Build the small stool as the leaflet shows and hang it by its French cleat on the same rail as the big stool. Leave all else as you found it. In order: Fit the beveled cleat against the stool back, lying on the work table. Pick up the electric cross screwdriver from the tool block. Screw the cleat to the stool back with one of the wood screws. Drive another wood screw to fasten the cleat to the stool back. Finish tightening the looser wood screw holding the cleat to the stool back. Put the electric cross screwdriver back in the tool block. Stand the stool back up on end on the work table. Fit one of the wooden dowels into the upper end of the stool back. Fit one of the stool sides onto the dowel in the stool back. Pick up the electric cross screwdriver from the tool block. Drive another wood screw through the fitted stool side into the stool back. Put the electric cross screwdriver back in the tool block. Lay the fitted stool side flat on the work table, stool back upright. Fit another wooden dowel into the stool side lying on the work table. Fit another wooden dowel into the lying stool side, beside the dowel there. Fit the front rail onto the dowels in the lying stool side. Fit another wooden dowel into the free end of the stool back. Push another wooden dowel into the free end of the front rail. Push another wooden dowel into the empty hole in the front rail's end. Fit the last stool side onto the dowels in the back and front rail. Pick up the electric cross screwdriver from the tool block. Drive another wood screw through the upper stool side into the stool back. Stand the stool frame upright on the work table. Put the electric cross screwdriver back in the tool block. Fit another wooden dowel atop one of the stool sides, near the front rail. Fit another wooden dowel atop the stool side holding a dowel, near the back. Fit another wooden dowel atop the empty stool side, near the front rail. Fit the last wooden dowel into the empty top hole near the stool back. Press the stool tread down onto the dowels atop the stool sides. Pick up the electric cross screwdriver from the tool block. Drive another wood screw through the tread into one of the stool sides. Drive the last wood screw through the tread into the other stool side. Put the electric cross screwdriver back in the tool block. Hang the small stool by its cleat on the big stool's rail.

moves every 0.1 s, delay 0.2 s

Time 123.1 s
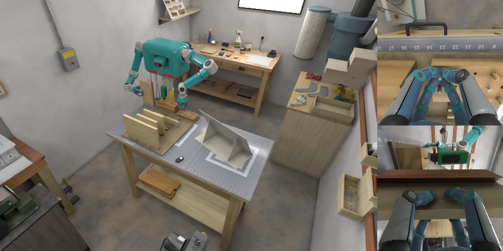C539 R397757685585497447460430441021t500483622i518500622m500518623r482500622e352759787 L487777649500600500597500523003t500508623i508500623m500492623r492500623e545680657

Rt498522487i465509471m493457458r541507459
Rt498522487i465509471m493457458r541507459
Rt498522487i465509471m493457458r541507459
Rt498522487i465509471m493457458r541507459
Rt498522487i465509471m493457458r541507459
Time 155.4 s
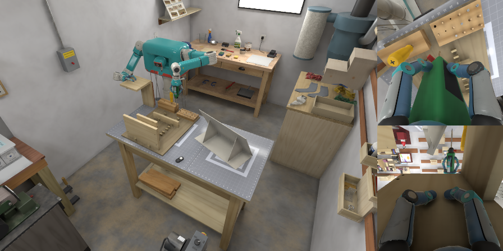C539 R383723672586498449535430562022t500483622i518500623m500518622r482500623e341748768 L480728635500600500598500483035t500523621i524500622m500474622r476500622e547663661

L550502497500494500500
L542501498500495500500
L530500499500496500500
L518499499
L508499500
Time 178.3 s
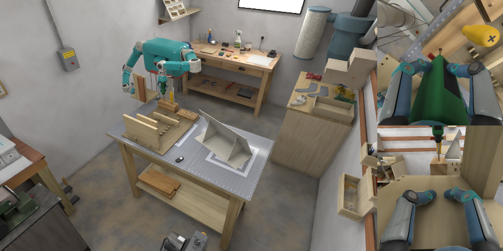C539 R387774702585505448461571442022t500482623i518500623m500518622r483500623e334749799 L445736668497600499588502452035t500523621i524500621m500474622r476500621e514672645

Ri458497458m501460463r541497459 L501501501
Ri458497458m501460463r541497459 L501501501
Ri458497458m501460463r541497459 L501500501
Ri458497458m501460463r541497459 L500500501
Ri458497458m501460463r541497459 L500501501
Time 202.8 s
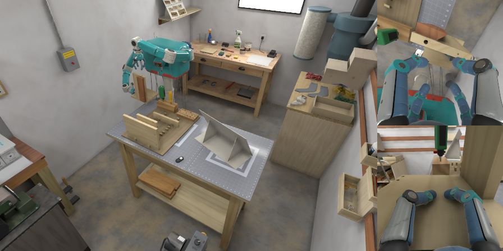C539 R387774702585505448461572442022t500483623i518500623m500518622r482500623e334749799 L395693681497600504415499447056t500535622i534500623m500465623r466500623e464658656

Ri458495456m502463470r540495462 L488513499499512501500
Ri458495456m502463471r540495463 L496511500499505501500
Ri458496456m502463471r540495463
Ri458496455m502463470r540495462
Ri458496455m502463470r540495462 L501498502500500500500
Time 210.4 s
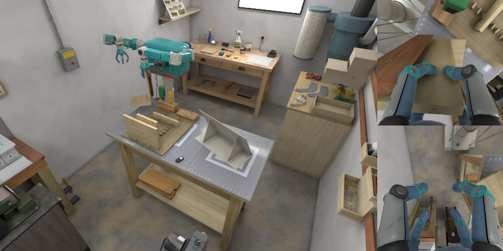C539 R347701732499600501525501403056t500466623i535500623m500535623r466500623e304668787 L409711675502600494579495439021t500515622i517500622m500481623r481500623e475660651

L488511506500468500500i459499460m498544459r543499460e484499507
L486518506499469500500i459499460m498544459r543499460e484505506
L486521505499472500500i459499460m498544459r543499460e482510506
L488519503499476501500i459499460m498544459r543499460e486511504
R501498501 L492513502499483501500i459499460m498544459r543499460e490508503
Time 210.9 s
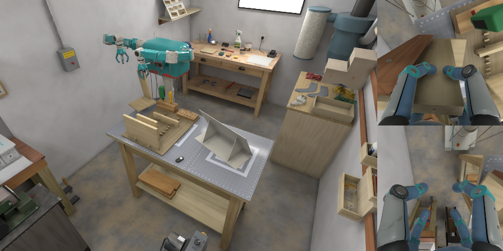C539 R347701732499600501525501403056t500466623i535500623m500535623r466500623e304668787 L403716679506600495600494495021t500515622i517500622m500481623r481500623e467659654

L495507502500490501500i459499460m498544459r543499461e495503502
Li459499460m498544459r543499460
L500497502500499501500t499470478i459499460m498544459r543499460
L501496501499500501500t499470478i459499460m498544459r543499460
L501496501t499470478i459499460m498544459r543499460
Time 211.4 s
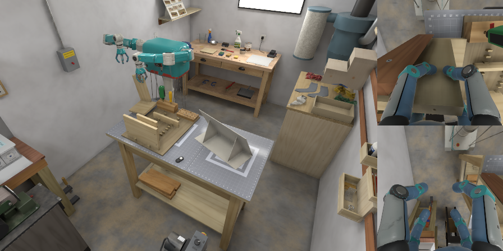C539 R347701732500600501525501403056t500466623i535500623m500535623r466500623e304668786 L399724679507600497597494523021t500515622i517500622m500481623r481500623e462663656

Lt499470478i459499460m498544459r543499460
L501496501499500500500t499470478i459499460m498544459r543499460
L501496501t499470478i459499460m498544459r543499460
Lt499470478i459499460m498544459r543499460
Lt499470478i459499460m498544459r543499460
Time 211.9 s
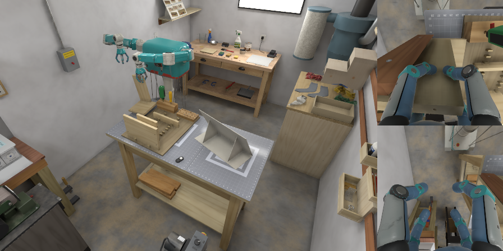C539 R347701732500600501525501403056t500466623i535500623m500535623r466500623e304668786 L399724679507600496597494523021t500515622i517500622m500481623r481500623e462663656

Lt499470478i459499460m498544459r543499460
L501496501499500501500t499470478i459499460m498544459r543499460
L502497500499500502500t499470478i459499460m498544459r543499460
L503497498499500504500t499470478i459499460m498544459r543499460
L505498496498501505500i459499460m498544459r543499460
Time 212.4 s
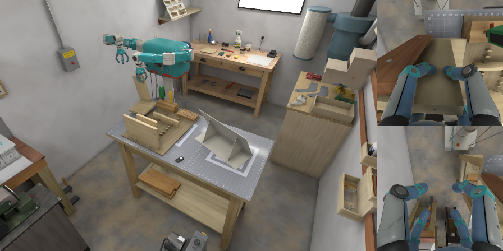C539 R347701732500600501525501403056t500466623i535500623m500535623r466500623e304668786 L399724679507600496597494523021t500515622i517500622m500481623r481500623e462663656

L506499495498501506500i459499460m498544459r543499460
L506499496498501506500t499470479i459499460m498544459r543499460
L504498498t499471479i459499460m498544459r543499460
L502497500499500502500t499471479i459499460m498544459r543499460
Lt499471479i459499460m498544459r543499460
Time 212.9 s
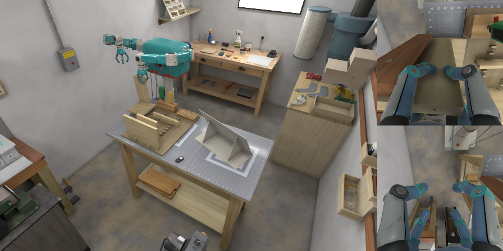C539 R347701732500600501525501403056t500466623i535500623m500535623r466500623e304668786 L401725676499600493598503522021t500515622i517500622m500481623r481500623e468663653

L501496501t499471479i459499460m498544459r543498460
Lt499471479i459498460m498544459r543498460
Lt499471479i459498460m498544459r543498460
Lt499471479i459498460m498544459r543498460
L503497500t499471479i459498460m498544458r543498460
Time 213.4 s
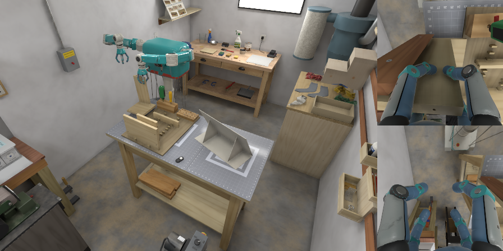C539 R347701732500600501525501403056t500466623i535500623m500535623r466500623e304668786 L401725676498600493598503522021t500515622i517500622m500481623r481500623e469663652

L508498498t499471479i459498460m498544458r543498460
L513498495499500502500t499471479i459498459m498544458r543498459
L516499494t499471479i459498459m498544458r543498459
L516499493i460498460m498544459r543498460
L516500494i460498460m498544459r543498460
L514500495t499471480i460498460m498544459r543498460
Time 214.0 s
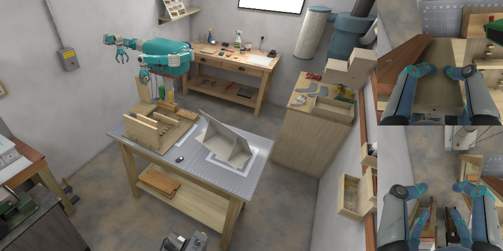C539 R347701732500600501525501403056t500466623i535500623m500535623r466500623e304668786 L406726674497600493598504522021t500515622i517500622m500481623r481500623e474664650

L510501498t499471480i460498460m498544459r543498460
L505501500t499471480i460498460m498544459r543498460
Lt499471480i460498460m498544459r543498460
Lt499471480i460498460m498544459r543498460
Lt499471480i460498460m498544459r543498460
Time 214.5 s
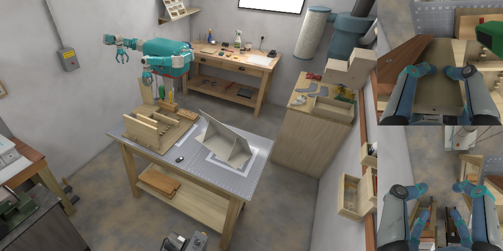C539 R347701732500600501525501403056t500466623i535500623m500535623r466500623e304668786 L412728671497600493598504522021t500515622i517500622m500481623r481500623e480665648

Lt499471480i460498460m498544459r543498460
Lt499471480i460498460m498544459r543498460
Lt499471480i460498460m498544458r543498460
Lt499471480i460498460m498544458r543498460
L501496502t499471480i460498460m498544458r543498460
Lt499471480i460498460m498544458r543498460
Lt499471480i460498460m498544458r543498460
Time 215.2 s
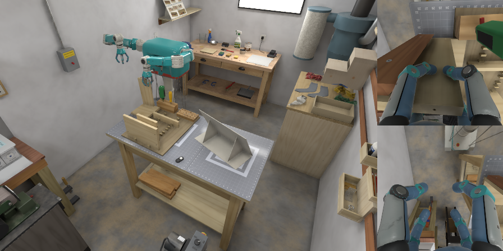C539 R347701732500600501525501403056t500466623i535500623m500535623r466500623e304668786 L412729671497600493598504522021t500515622i517500622m500481623r481500623e480665648

Lt499471480i460498460m498544458r543498460
Lt499471480i460498459m498544458r543498459
L501497501t499471480i460498459m498544458r543498459
L501499501t499472480i460498459m498544458r543498459
L501501501t499472480i460498459m498544458r543498459
L500502502t499472480i460498459m498544458r543498459
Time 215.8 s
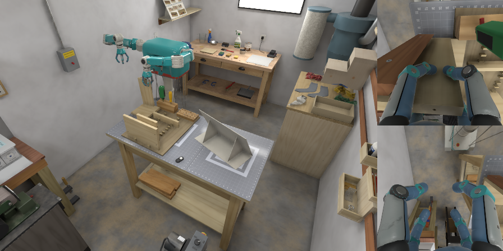C539 R347701732500600501525501403056t500466623i535500623m500535623r466500623e304668786 L412729671497600493598504522021t500515622i517500622m500481623r481500623e480665648

L500502502t499472481i460498460m498544458r543498460
L501503501t499472481i460498460m498544458r543498460
L501496501t499472481i460498460m498545458r543498460
Lt499472481i460498460m498545458r543498460
Lt499472481i460498460m498544458r543498460
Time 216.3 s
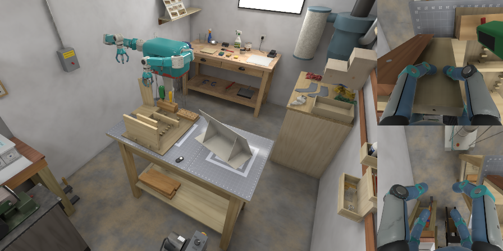C539 R347701732499600501525501403056t500466623i535500623m500535623r466500623e304668786 L412730671497600493598504522021t500515622i517500622m500481623r481500623e479666648

Lt499472481i460498460m498544458r543498460
Lt499472481i460498460m498544458r543498460
Lt499472481i460498460m498544458r543498459
Lt499472481i460498460m498544458r543498459
Lt499472481i460498460m498544458r543498459
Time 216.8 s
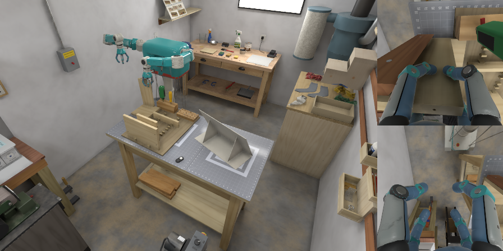C539 R347701732500600501525501403056t500466623i535500623m500535623r466500623e304668786 L412730671497600493598504522021t500515622i517500622m500481623r481500623e479666648

Lt499472481i460498460m498545458r543498459
Lt499472481i460498460m498545458r543498459
Lt499472481i460498460m498544458r543498459
Lt499472481i460498460m498544458r543498459
Lt499472481i460498460m498545458r543498459
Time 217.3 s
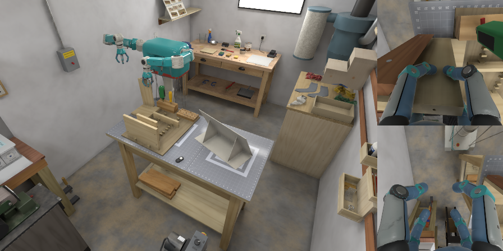C539 R347701732500600501525501403056t500466623i535500623m500535623r466500623e304668786 L412730671497600493598504522021t500515622i517500622m500481623r481500623e479666648

Lt499472481i460498460m497545458r543498459
Lt499472481i460498460m497545458r543498459
Lt499472481i460498460m497545458r543498459
Lt499472481i460498460m497545458r543498459
Lt499472481i460498459m497545457r543498459
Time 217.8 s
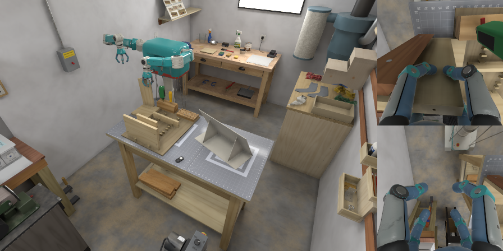C539 R347701732500600501525501403056t500466623i535500623m500535623r466500623e304668786 L412730671497600493598504522021t500515622i517500622m500481623r481500623e479666648

Lt499472481i460498459m497545457r543498459
Lt499473483i461499462m498544460r542499462
L500499501500500500500t500486493i477498485m498526485r525498485
Lt500501500i500500501m500500501r500500501
Lt500501500i502500500m500499500r499500500
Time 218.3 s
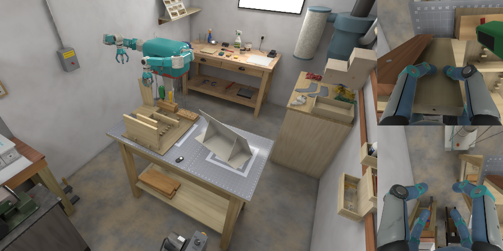C539 R347701732500600501525501403056t500466623i535500623m500535623r466500623e304668786 L412730671498600493598504522021t500515622i517500622m500481623r481500623e479666648

Lt500502500i503500500m500498500r498500500
Lt500503499i504500499m500497499r497500499
Lt500506500i506500500m500495499r495500500
Lt500507500i506500500r495500499
Lm500498499r497500500
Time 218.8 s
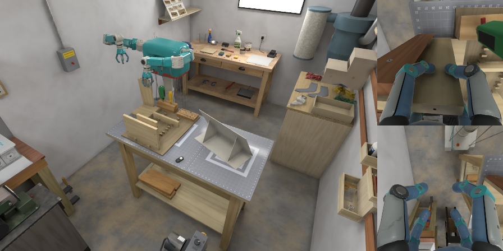C539 R347701732500600501525501403056t500466623i535500623m500535623r466500623e304668786 L412730671498600493598504522030t500520622i520500622m500477624r477500623e479666648

Lt500502500r499500500
Lr501500501
L501495501r501500500
L501490502
L501480503
